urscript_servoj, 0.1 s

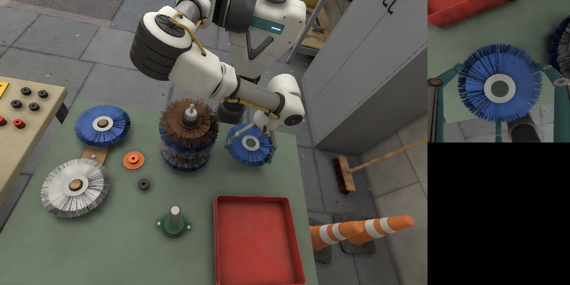R joints 108 6 -109 116 -86 69 52, 295 94 87, 0 0 -100, -56 -83 0, 175, tips 0 -98 198, 88 51 196, -88 50 196. Torso joints 287. Base. Camera 785 -73 782, -54 3 -84, -22 96 17
servoj([1.8786, 0.0982, -1.9096, 2.0288, -1.5087, 1.1980, 0.9069])
rq_move(0)
set_thumb([0.000, -0.098, 0.198])
set_index([0.088, 0.051, 0.196])
set_middle([-0.088, 0.050, 0.196])
set_torso([0.287])
set_base([0.000, 0.000, 0.0000])

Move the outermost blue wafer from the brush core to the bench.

servoj([1.8241, 0.0709, -1.9757, 2.0058, -1.5856, 1.1504, 0.9303])
rq_move(2)
set_thumb([-0.001, -0.078, 0.203])
set_index([0.059, 0.035, 0.205])
set_middle([-0.057, 0.032, 0.205])
set_torso([0.288])
set_base([0.000, 0.000, -0.0001])
